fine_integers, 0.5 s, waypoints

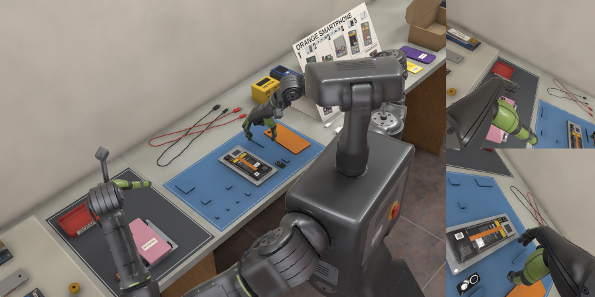R 470 -319 65, -5 -1 -100, 94 33 -5, 65, tips 15 7 125, 24 87 126, 7 88 125, -10 41 66, -22 39 59. L 540 191 229, 3 -83 -56, -88 -29 38, 96, tips 15 12 123, 21 -106 124, 4 -106 125, -13 -107 122, -28 -104 102. Base. Camera -269 730 1148, 49 -57 -66, -80 -60 -8
46966,-31858,6468,-17971,-25408,588,6534,1514,728,12451,2373,8739,12550,656,8785,12517,-1008,4057,6562,-2159,3901,5946,54029,19065,22913,19386,-11281,6344,9600,1502,1198,12309,2111,-10566,12424,398,-10619,12530,-1256,-10689,12154,-2815,-10437,10222,0,0,0

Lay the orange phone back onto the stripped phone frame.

44699,-37917,5659,-9933,-29796,127,6275,1518,757,12452,2374,8478,12549,655,8522,12513,-1024,4056,6521,-2096,3903,5852,54094,19142,22873,19376,-11269,6342,9600,1500,1195,12310,2112,-10563,12425,398,-10616,12531,-1257,-10692,12153,-2816,-10435,10223,-10,-9,0
